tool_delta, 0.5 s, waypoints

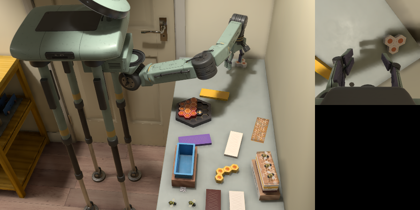R 335 1175 1578, -1 100 0, 82 1 57, 76. Base. Camera 1242, -4 68 73, 100 6 0

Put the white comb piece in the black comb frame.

R521583507499499496500 B500500500
